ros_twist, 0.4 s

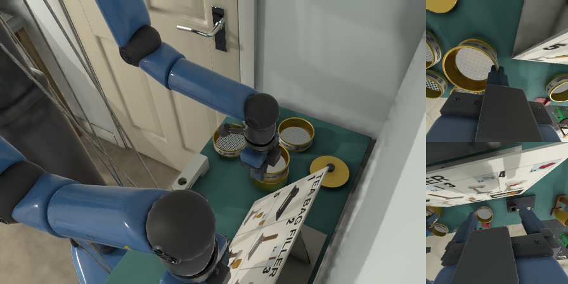R 523 -155 252, 0 0 -100, 0 -100 0, 94. L 460 184 76, 0 0 -100, -9 -100 0, 4. Base. Camera 664 -269 826, -37 51 -78, 86 50 -9

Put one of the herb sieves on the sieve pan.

right_twist: {linear: {x: 0.000, y: 0.000, z: 0.000}, angular: {x: 0.00, y: 0.00, z: 0.00}}
right_gripper: {position: 0.094}
left_twist: {linear: {x: 0.002, y: 0.006, z: -0.011}, angular: {x: 0.00, y: 0.00, z: 0.00}}
left_gripper: {position: 0.000}
cmd_vel: {linear: {x: 0.000, y: 0.000}, angular: {z: 0.000}}
